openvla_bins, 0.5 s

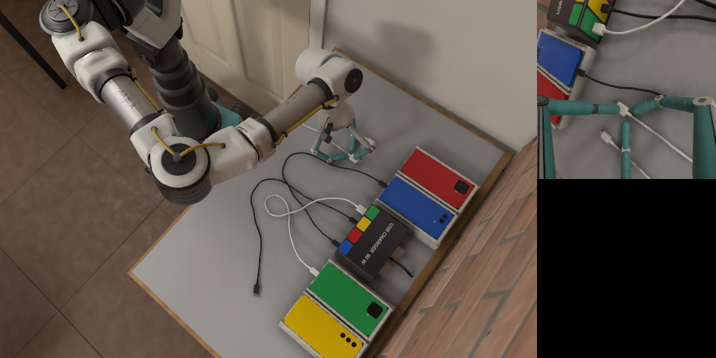R 215 -46 1044, 39 62 68, -59 -40 70, 23, tips 0 -19 167, 15 9 167, -16 8 167. Camera 955, -6 -36 -93

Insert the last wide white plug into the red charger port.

128 128 128 128 128 128 21 128 132 128 124 126 128 133 125 128
